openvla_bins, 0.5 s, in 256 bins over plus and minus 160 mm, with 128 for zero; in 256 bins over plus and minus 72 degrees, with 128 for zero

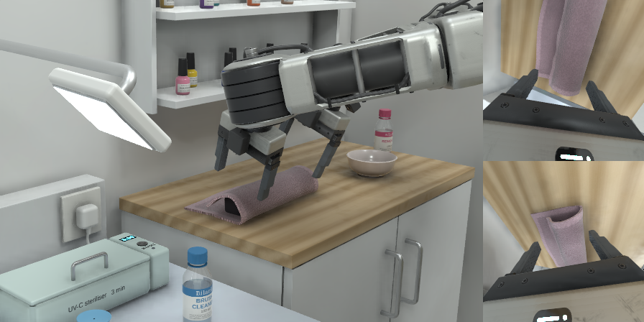R 111 -5 1443, -39 86 31, 73 50 -46, 94. L 0 30 1305, -18 79 58, 73 50 -46, 94. Base. Camera 1274, 2 -96 -27

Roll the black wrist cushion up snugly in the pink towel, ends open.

127 163 133 127 130 122 158 139 145 126 144 119 154 226 128 128 128
